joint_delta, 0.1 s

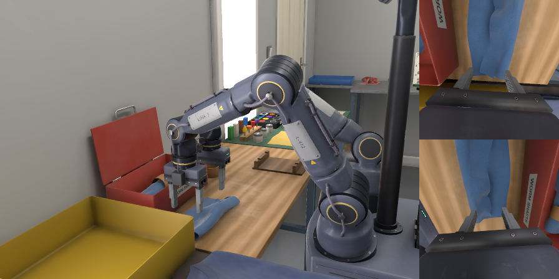R joints -21 58 37 69 -45 81 -27, 471 110 82, 0 0 -100, 100 0 0, 57. L joints 5 23 5 95 -25 63 -79, 471 266 78, 0 0 -100, -100 0 0, 71. Torso joints 422. Camera -61 1112 560, 45 -85 -28, -89 -46 -4

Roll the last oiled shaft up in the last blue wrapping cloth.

R495497497511495490511500 L500499500503500498501500
